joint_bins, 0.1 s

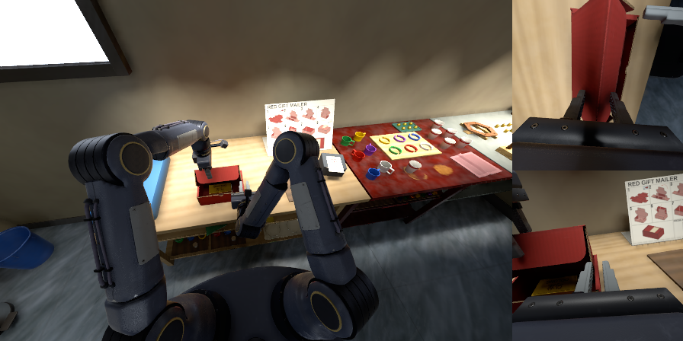R joints -19 65 12 124 31 -92 -24, 507 -27 131, 98 -3 -21, -4 -100 -3, 16. L joints -18 48 -9 72 -14 64 -71, 573 119 164, 1 0 -100, -100 -1 -1, 41. Torso joints 511. Base. Head -9 49. Camera 51 -10 742, 65 -10 -75, -15 -99 0

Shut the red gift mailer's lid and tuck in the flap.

141 117 121 137 110 132 138 38 119 120 118 152 125 98 133 93 128 128 128 128 128 128
